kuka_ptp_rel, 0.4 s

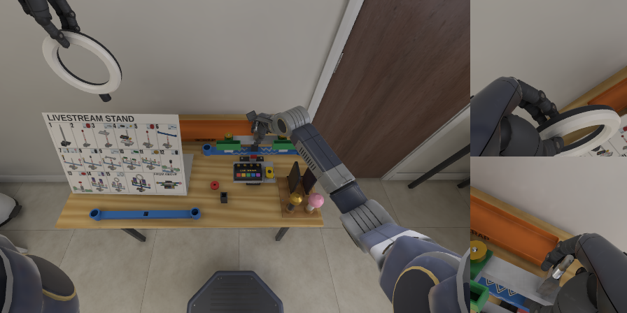R joints 23 39 -52 74 27 -60 33, 612 -77 204, -1 29 -96, 100 1 0, 42, tips 15 18 125, 24 75 125, 6 75 125, -10 41 66, -22 39 60. L joints 55 98 -52 71 74 -92 14, 577 363 578, 0 0 -100, -100 -1 0, 16, tips 16 -30 125, 26 -61 126, 5 -62 125, -10 -43 56, -22 -42 51. Torso joints 713. Base. Head 0 55. Camera 107 1 803, 57 0 -82, 0 -100 0

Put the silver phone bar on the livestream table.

R: PTP_REL {A1 -0.07, A2 -1.11, A3 -0.01, A4 -1.53, A5 -0.24, A6 2.59, A7 -0.73}
R: GRIP(28.2)
R: SET_thumb({thumb_x -0.9, thumb_y 5.7, thumb_z 0.0})
R: SET_index({index_x 0.0, index_y -4.9, index_z 0.0})
R: SET_middle({middle_x 0.0, middle_y -6.0, middle_z 0.0})
L: GRIP(1.2)
